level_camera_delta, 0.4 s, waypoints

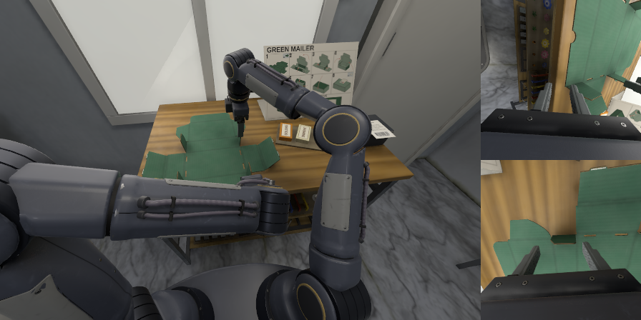R -7 403 538, -2 99 13, 17 13 -98, 76. L 22 450 272, -11 79 60, -14 -61 78, 33. Base. Camera 486, 0 74 67, 100 0 0

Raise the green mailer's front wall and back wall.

R500500500500500500500 L515507511500501500500 B500500500
